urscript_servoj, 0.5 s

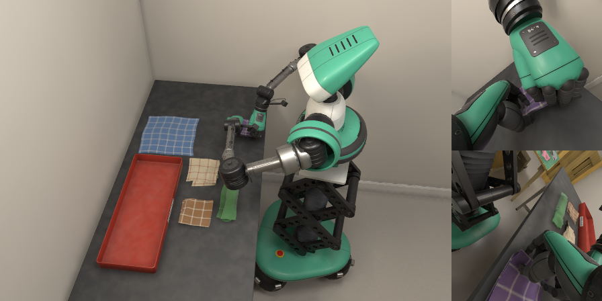R joints 65 65 -82 134 74 -58 -41, 323 -111 872, 25 -14 -96, -21 96 -20, 10, tips 15 30 124, 16 64 125, 6 45 72, -10 40 66, -22 40 58. L joints 77 31 -95 104 77 -34 -5, 404 -93 875, 0 -17 -99, -21 96 -16, 9, tips 15 -30 124, 15 -64 125, 6 -43 73, -10 -40 65, -22 -39 58. Torso joints 277. Base. Camera 15 1218 2229, 22 -64 -74, -94 -33 0
servoj([1.1294, 1.1338, -1.4284, 2.3333, 1.2913, -1.0057, -0.7088]) # right
rq_move(230) # right
set_thumb([0.015, 0.030, 0.124]) # right
set_index([0.016, 0.064, 0.125]) # right
set_middle([0.006, 0.045, 0.072]) # right
set_ring([-0.010, 0.040, 0.066]) # right
set_little([-0.022, 0.040, 0.058]) # right
servoj([1.3522, 0.5466, -1.6588, 1.8229, 1.3462, -0.5939, -0.0903]) # left
rq_move(231) # left
set_thumb([0.015, -0.030, 0.124]) # left
set_index([0.015, -0.064, 0.125]) # left
set_middle([0.006, -0.043, 0.073]) # left
set_ring([-0.010, -0.040, 0.065]) # left
set_little([-0.022, -0.039, 0.058]) # left
set_torso([0.277])
set_base([0.000, 0.000, 0.0000])

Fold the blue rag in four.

servoj([1.0885, 1.1688, -1.4094, 2.3110, 1.4101, -0.8842, -0.8123]) # right
rq_move(210) # right
set_thumb([0.015, 0.025, 0.124]) # right
set_index([0.015, 0.070, 0.125]) # right
set_middle([0.006, 0.044, 0.074]) # right
set_little([-0.021, 0.039, 0.059]) # right
servoj([1.4268, 0.5096, -1.6910, 1.8095, 1.3758, -0.7166, -0.0431]) # left
rq_move(210) # left
set_thumb([0.015, -0.024, 0.124]) # left
set_index([0.015, -0.070, 0.126]) # left
set_middle([0.006, -0.043, 0.075]) # left
set_ring([-0.010, -0.040, 0.066]) # left
set_little([-0.021, -0.039, 0.059]) # left
set_torso([0.278])
set_base([0.000, 0.000, 0.0001])
